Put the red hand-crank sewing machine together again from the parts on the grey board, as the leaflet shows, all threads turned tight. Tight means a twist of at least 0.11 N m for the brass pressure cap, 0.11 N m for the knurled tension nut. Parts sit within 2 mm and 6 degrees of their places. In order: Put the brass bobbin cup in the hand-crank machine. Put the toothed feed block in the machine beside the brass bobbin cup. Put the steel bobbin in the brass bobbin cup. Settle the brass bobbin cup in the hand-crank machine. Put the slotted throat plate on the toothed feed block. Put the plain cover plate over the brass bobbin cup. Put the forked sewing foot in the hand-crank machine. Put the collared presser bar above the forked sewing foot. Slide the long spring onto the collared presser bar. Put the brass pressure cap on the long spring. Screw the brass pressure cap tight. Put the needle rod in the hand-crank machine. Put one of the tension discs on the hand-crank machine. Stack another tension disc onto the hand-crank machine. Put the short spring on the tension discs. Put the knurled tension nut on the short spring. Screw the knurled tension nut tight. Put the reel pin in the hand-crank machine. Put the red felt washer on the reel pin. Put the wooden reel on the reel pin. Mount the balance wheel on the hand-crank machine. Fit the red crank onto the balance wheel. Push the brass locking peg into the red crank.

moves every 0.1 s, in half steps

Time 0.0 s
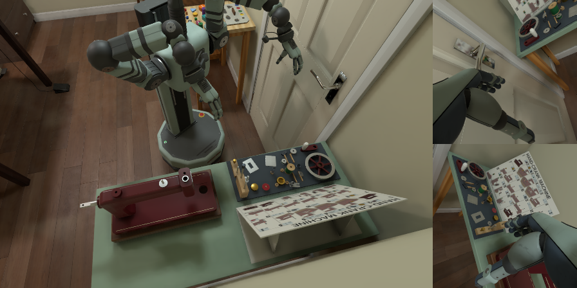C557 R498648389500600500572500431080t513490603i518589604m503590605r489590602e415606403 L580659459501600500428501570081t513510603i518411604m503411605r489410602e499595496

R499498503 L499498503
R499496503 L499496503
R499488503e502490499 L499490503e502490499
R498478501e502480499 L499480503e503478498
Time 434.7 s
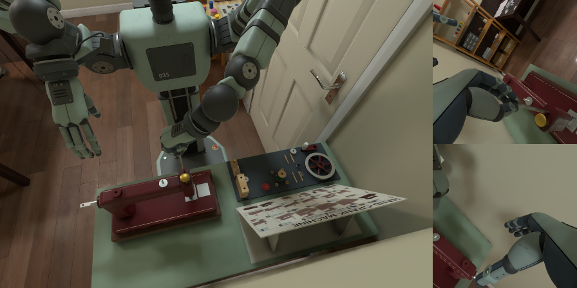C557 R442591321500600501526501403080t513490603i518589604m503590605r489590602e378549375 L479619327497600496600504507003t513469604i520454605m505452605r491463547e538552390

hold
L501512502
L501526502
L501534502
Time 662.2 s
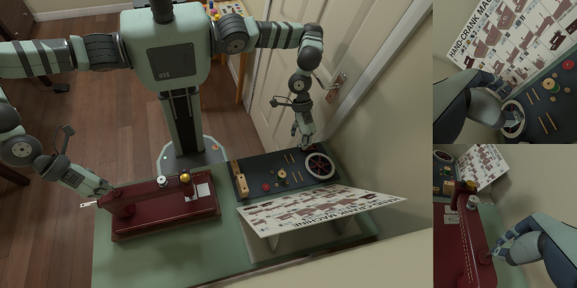C557 R430639310517597520582498443000t513530605i514548606m505537557r491535551e355585365 L575663365500600500459501591034t513484605i520437606m505438605r491466555e587617448

Rt500495500i499505500
Rt500492500i499508500m500500502r500499502
Rt500491500i499510500m500499503r500499503
Rm500499503r500499503
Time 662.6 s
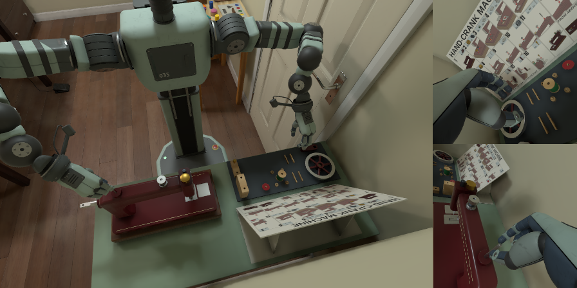C557 R430639310517597520582497443010t513523605i513555606m505537559r491534553e355585365 L575663365500600500459501591034t513484605i520437606m505438605r491466555e587617448

Rm500500503
Rr500500501
Rr500500501
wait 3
R499498503498500501500
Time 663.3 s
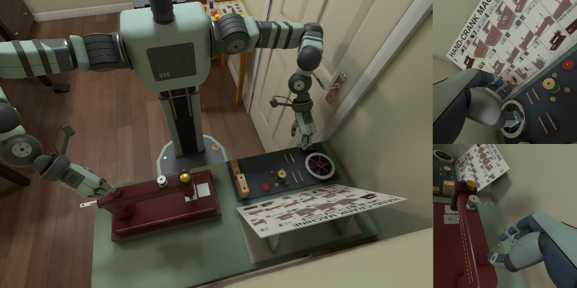C557 R430639310517597520582498443015t512520605i513559606m505537562r491534555e355585365 L575663365500600500459501591034t513484605i520437606m505438605r491466555e587617448

R499494503495500503500
R499490503492500506500
R502486503488500508500
R502486503488500511500
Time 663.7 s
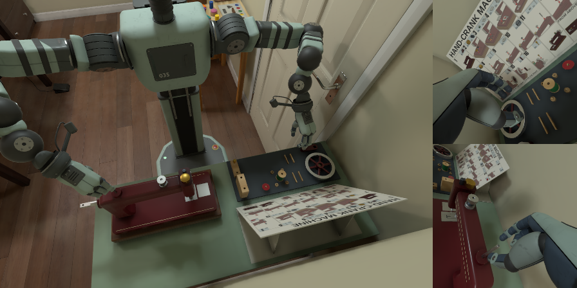C557 R430637310513598514583498444015t512520605i513559606m505537562r491534555e355583366 L575663365500600500459501591034t513484605i520437606m505438605r491466555e587617448

R499484503488500511500
R499486503488500511500
R501486504488500511500
R501486504489500509500
